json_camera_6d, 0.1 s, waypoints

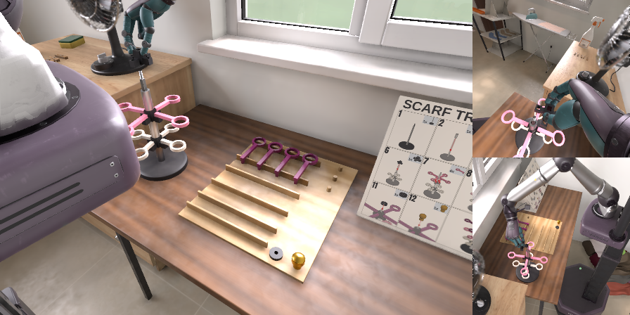R -247 -273 721, -15 95 28, -89 -25 37, 17, tips 15 30 125, 24 62 126, 6 63 125, -10 43 56, -22 42 51. Base. Camera 563, -3 -79 -61
{"arm": {"position": [-0.247, -0.273, 0.721], "rotation": [-0.424, 0.200, -0.883, -0.894, -0.249, 0.372], "gripper": 0.017, "thumb": [0.015, 0.030, 0.125], "index": [0.024, 0.062, 0.126], "middle": [0.006, 0.063, 0.125], "ring": [-0.010, 0.043, 0.056], "little": [-0.022, 0.042, 0.051]}, "base": [0.000, 0.000, 0.000]}

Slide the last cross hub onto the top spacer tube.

{"arm": {"position": [-0.244, -0.262, 0.707], "rotation": [-0.419, 0.202, -0.885, -0.896, -0.249, 0.368], "gripper": 0.002, "thumb": [0.017, 0.047, 0.120], "index": [0.023, 0.053, 0.123], "middle": [0.006, 0.056, 0.122], "ring": [-0.010, 0.043, 0.056], "little": [-0.022, 0.042, 0.051]}, "base": [0.000, 0.000, 0.000]}
